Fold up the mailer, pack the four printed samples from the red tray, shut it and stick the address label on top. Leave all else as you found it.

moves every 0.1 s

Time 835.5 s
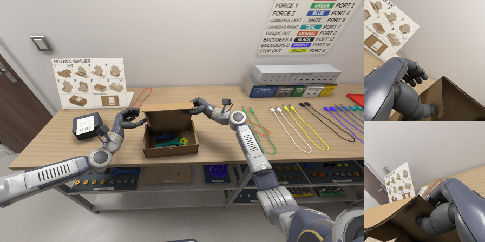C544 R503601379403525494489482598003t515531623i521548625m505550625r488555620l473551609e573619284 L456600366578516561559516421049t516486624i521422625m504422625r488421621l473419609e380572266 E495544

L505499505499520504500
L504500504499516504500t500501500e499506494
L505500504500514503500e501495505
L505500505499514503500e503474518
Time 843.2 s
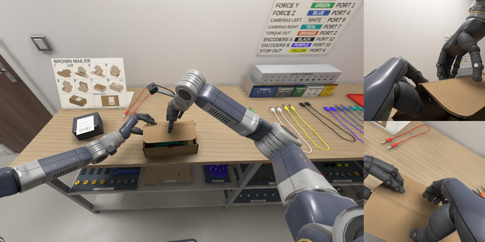C544 R488601354476595479490519598068t515505624i521588625m504588625r488589622l473591609e570581315 L470607360585540534492573432003t516470623i521452625m508451623r489451620l473448608e383573272 E495544

L500502500501500501500t499484495i499510495m498506497r500501500
L500502500501500502500t500499500i500499500m499500500r500499500
L500503500t500501500i500498500m500498500r500498500l500498500
L500502500501499501500t500502499i500497500m501497500r500497500l500497500
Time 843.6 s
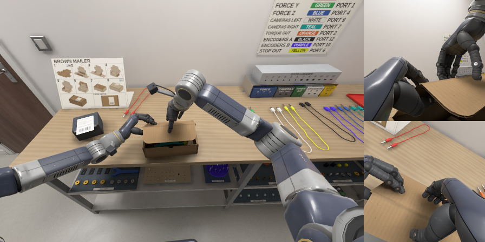C544 R488601354476595479490519598068t515505624i521588625m504588625r488589622l473591609e570581315 L469608360585541534491574433007t516471624i521449625m507450623r489450621l473448608e383573272 E495544

L501502499501500501500t500503500i500497500m501497500r500496500l500495500
L501502499501500501500t499506500i501486501m501491500r500492500l499491500
L501501499501500501500t499514500i500480500m500479501r500481501l500484501
L501501499t499517500i500474499m498476501l499481501
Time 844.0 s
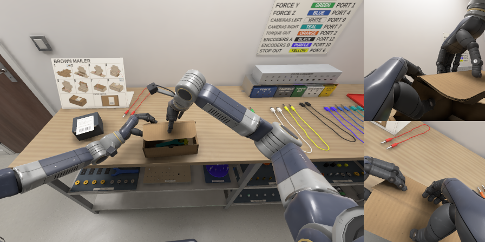C544 R488601354476595479490519598068t515505624i521588625m504588625r488589622l473591609e571581315 L469609360584541535491575434021t516477624i522440626m509442624r488444621l473440608e383574271 E495544

L500500498501500501500t499515500i499479497m495481500l500485501
L498500498t499509500i499493500m496493501r499490500l500491500
Rt499500500 L491499498500500499500i499502501m498500501l500496500
L482499498498500499500t499500500i500505501m500503501
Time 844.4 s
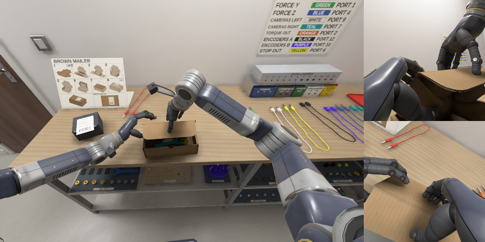C544 R488601354476595479490519598068t515505624i521588625m504588625r488589622l473591609e570581315 L467609359584541535491575435059t514494624i521420625m504421625r488424622l473422609e382574270 E495544

L476499497497500499500t500496500m500502500l500499500
L473499497497500498500t501493501i500502500
L471498497496501498500t501492501e496484497
L471497499495501498500t501492500e497481499
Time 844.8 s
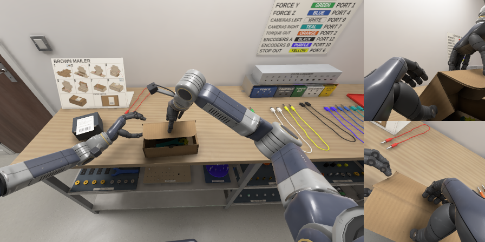C544 R488601354476595479490519598068t515505624i521588625m504588626r488589622l473591609e571581315 L457609358585541534492572431052t515490624i521423625m504423625r487423621l473421609e380568268 E495544

L472497505491499498500t500495500e499479503
L475497513487498499500
L486500524483496502500
L497505532479494505500
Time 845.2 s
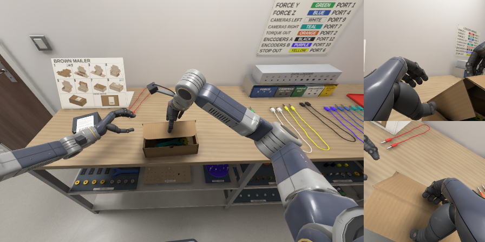C544 R488601354476595479490519598068t515505624i521588625m504588626r488589622l473591609e571581315 L445608364585546527495557418045t515484624i521424625m504423625r487423621l473421609e381557271 E495544

L502508535478493507500e517477527
Rt499500501 L503508535478492507500e521479529
L503508535478492507500e528477533
L503508534479492507500e535477536
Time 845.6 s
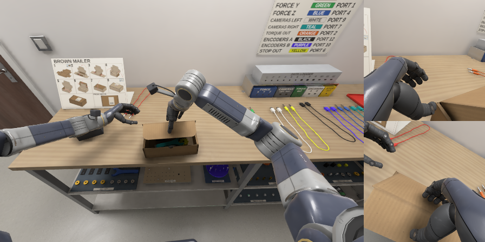C544 R488601354476595479490519598068t515505625i521588625m504588626r488589622l473591609e571581315 L445614380577561517501526403045t515483624i521424625m504423625r487423621l473421609e390547284 E495544

L506508530482493506500e536484533
Rt500501500i500496501m500499500r500494500l500494500 L511509525485494504500e535492529
Rt501505500i500494501m500498500r500496500l500499500 L517510519489496503500e529501523
Rr500495500l499495500 L522512513493497503500e522507517
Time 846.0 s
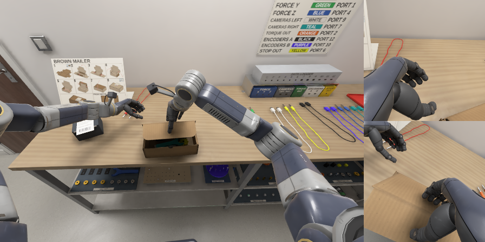C545 R488602354476595479490519598065t515506625i521585626m504588626r488586622l473587609e570581315 L449618391572569508508504400045t515483624i521424625m504423625r487422621l473421609e404543296 E495544

Rr500499500 L526515506496498502500e513515512
L529515502
L527513499
L524511497
